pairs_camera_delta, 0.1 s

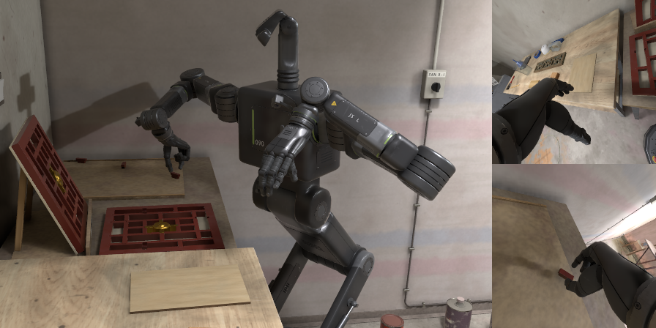R -254 12 1943, -2 96 29, 66 -21 72, 15, tips 15 26 124, 15 69 125, 6 43 74, -10 40 66, -21 40 59. L 74 44 1253, -2 95 30, 70 -20 69, 96, tips 15 12 123, 21 -106 124, 4 -106 125, -13 -107 122, -28 -104 102. Base. Camera 1497, 2 -95 -30

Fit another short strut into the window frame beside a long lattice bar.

R: position x=-1 y=+2 z=+1 rotation rx=+0.2 ry=+0.0 rz=+0.1 grip=-1 thumb thumb_x=+0 thumb_y=+0 thumb_z=+0 index index_x=+0 index_y=-1 index_z=+0 middle middle_x=+0 middle_y=+0 middle_z=+0 ring ring_x=+0 ring_y=+0 ring_z=+0 little little_x=+0 little_y=+0 little_z=+0 | L: position x=-1 y=+0 z=+0 rotation rx=+0.1 ry=+0.0 rz=-0.1 | base forward=+0 left=+0 turn_left=+0.0
